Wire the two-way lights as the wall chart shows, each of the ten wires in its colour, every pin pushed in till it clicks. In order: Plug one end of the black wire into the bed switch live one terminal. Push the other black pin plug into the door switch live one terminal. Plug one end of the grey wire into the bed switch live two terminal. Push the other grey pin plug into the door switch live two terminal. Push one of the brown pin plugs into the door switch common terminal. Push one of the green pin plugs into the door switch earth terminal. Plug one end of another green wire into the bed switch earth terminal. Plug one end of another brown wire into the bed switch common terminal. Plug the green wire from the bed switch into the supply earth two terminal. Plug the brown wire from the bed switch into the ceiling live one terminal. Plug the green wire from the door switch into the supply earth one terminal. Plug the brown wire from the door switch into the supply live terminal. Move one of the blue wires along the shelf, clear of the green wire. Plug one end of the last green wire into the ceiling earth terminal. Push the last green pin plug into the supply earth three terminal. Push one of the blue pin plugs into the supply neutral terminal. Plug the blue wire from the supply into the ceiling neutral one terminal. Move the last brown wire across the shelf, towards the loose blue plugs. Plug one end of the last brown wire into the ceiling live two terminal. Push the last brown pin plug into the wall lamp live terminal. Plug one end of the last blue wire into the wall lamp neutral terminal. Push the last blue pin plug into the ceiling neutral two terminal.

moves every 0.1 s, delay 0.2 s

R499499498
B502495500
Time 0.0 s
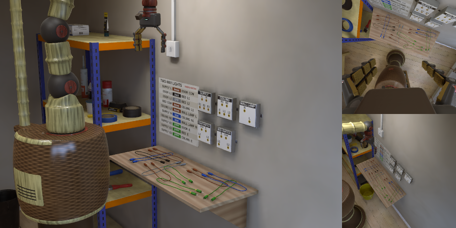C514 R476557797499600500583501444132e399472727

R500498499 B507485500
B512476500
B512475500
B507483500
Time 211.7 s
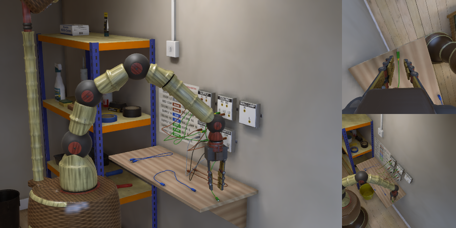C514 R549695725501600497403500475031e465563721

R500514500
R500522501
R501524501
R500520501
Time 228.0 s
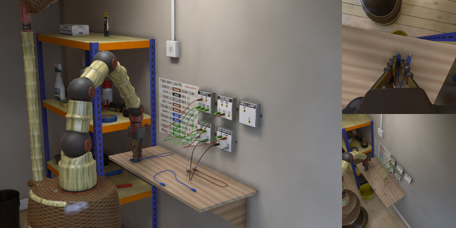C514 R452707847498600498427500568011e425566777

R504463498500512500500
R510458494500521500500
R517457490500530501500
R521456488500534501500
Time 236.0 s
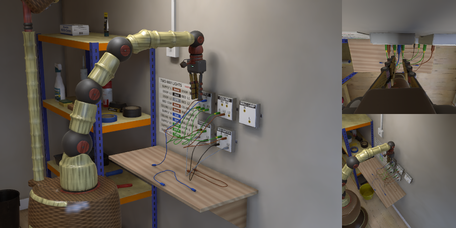C514 R531611810504600503564500423022e444548747

R443509517499484501500
R443518521499483501500
R445526520500483501500
R450534517500483501500
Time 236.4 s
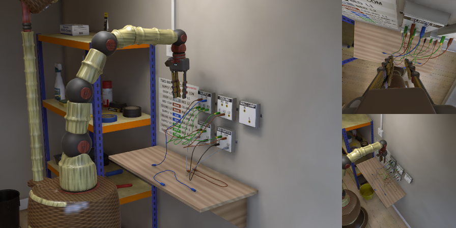C514 R509611813503600503580500440039e429541741

R454541515500483501500
R460547513500483501500
R466551512500483501500
R472555509500483501500
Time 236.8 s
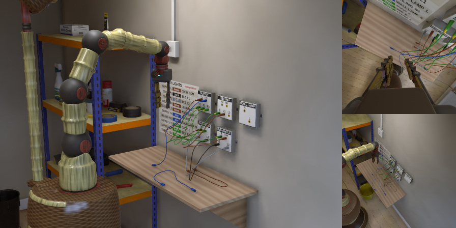C514 R488628821502600503592500461039e420540739

R480558506501483501500
R488560503501483501500
R495562501500483500500
R499563500500484500500
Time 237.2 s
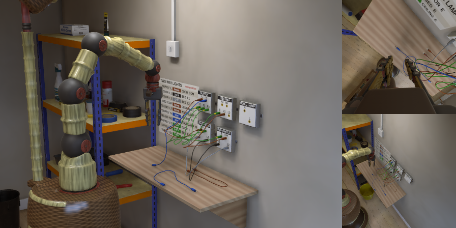C514 R477652825500600503599500486039e419542742

R500562499501484500500
R501557498501485500500
R501551498500487500500
R501540499500490500500
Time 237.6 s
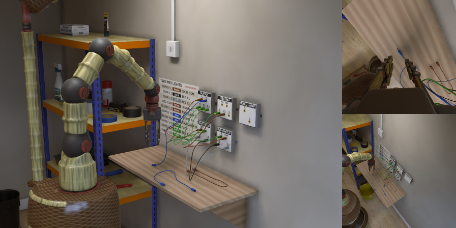C514 R476679825499600502600501510039e425549751

R501527499501493499500
R500514498501496499500
R500504498
hold
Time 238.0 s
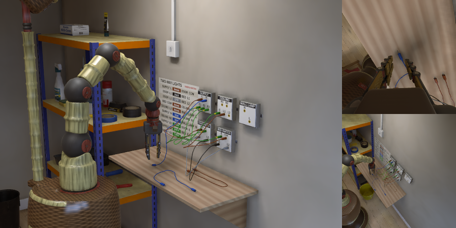C514 R476695825499600502597500523039e430555759

hold
R500499499
hold
R501499497
hold
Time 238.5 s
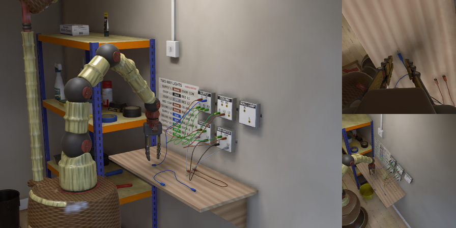C514 R476695825499600502597500523039e431556759

hold
R500498499
hold
R500499499500499500493
R501505499500497500500
R502513499500496500500
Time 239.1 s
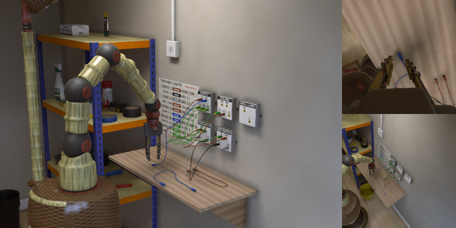C514 R476695825499600502597500523039e431556759

R503522499500495500500
R503525499501494500500
R502520499
R500512499
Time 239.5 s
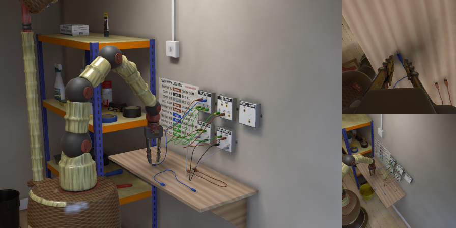C514 R477701825499600502596500529032e433559762

R500504498
R499503498
R500503498500500500469
hold
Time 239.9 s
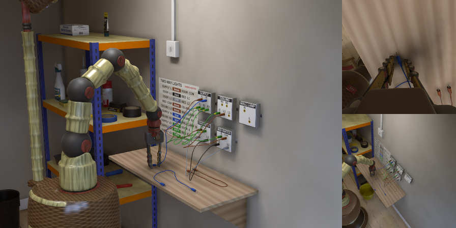C514 R477707825499600503595500532032e435561764

hold
hold
hold
hold
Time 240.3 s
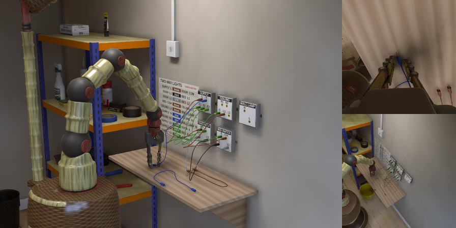C514 R477707825498600502595501532029e435562765

hold
hold
hold
hold
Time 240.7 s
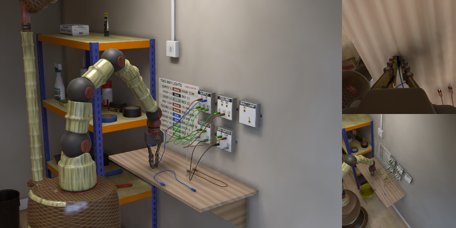C514 R477707825498600502595501532011e436562765

R501501499
hold
Re498505498
hold
hold
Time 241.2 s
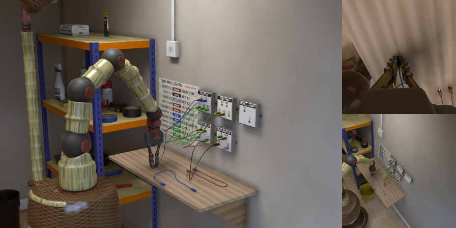C514 R477707825498600502595501532010e435562765

hold
R501500499501500499510
R501500499501500499507
R500499499
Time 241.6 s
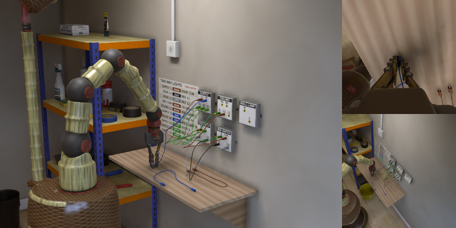C514 R477707825498600502595501532010e435562764

R500498498
R500498497
R500499496
R500501496
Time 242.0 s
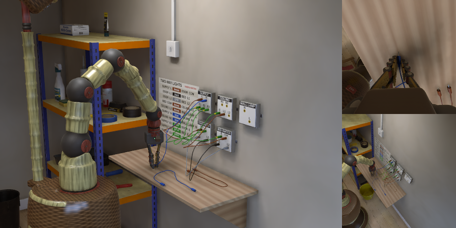C514 R478707825499600502595500532016e435562764

R500502497
hold
R500502497500500500483
hold
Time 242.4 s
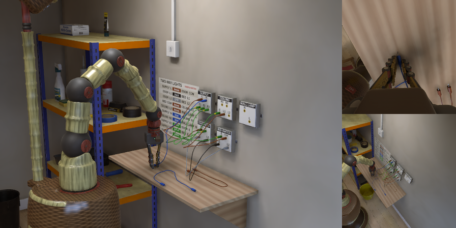C514 R478707824499600503595500532017e435562763

hold
hold
hold
hold
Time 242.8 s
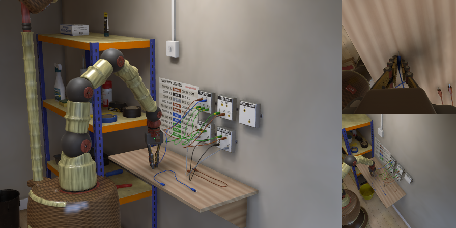C514 R477707824499600503595500532011e435562764

hold
hold
R504500495
R507499492
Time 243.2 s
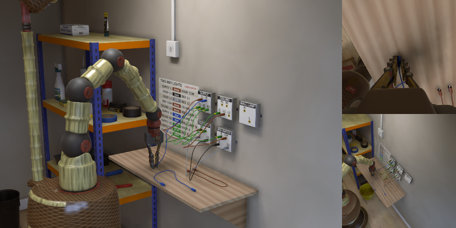C514 R477707824499600503595500532010e435562764

R509499491
R508500491500500500510
R505500494500500500507
hold
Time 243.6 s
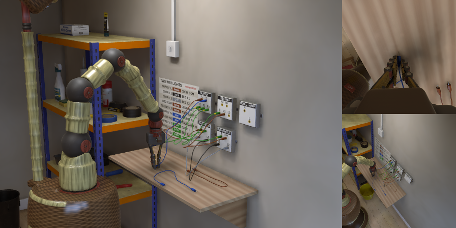C514 R480707822499600503595500532010e436562762

hold
hold
hold
hold
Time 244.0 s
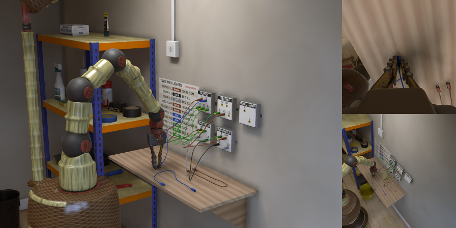C514 R481707821499600503595500532013e436562762

R499500498
R500499498
R501499495
R502499493
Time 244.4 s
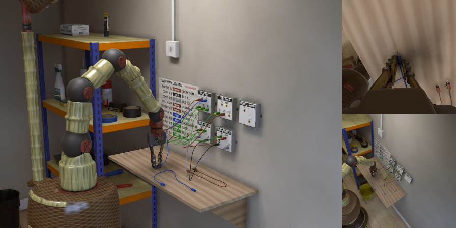C514 R481707821499600503595500532017e436561762

R501501494
R500502496
hold
R500502498500499500483
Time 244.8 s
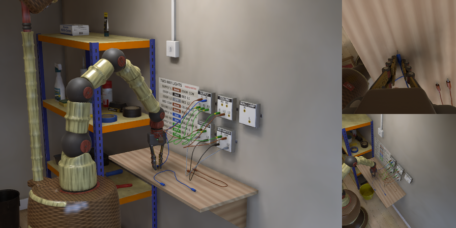C514 R481707820499600503595500532017e436561761

hold
R500502498500500500500
hold
hold
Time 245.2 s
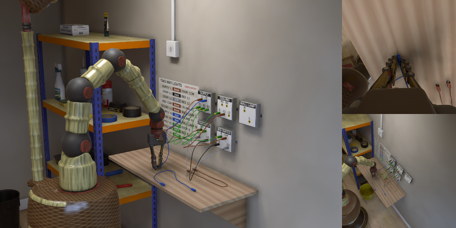C514 R481707819499600502595501532015e436561761

hold
hold
hold
hold
